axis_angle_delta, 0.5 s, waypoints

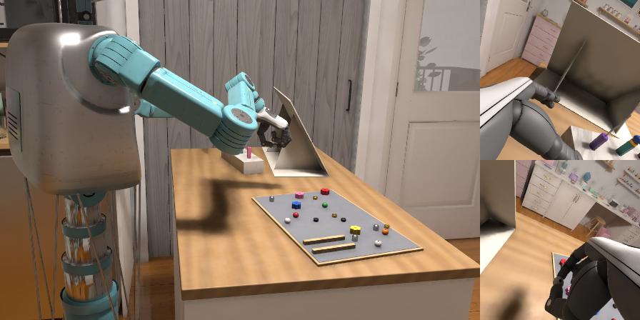R 520 -251 132, 12 11 -99, 67 -74 0, 4, tips 18 33 106, 19 59 108, 7 45 64. L 635 193 94, -8 -92 -37, -99 4 12, 96, tips 15 12 123, 21 -106 124, 4 -106 125. Base. Camera -360 -1256 463, 57 77 -27, 81 -59 2

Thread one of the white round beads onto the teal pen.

right position: 3.3 11.7 2.5; rotation: 0.02 -0.01 1.00 14.2; gripper: 0.1; thumb: 0.0 0.2 -0.1; index: 0.1 -0.4 -0.2; middle: 0.0 0.0 0.0
left position: 0.0 0.0 0.0; thumb: 0.0 0.0 0.0
base: 0.0 0.0 0.0
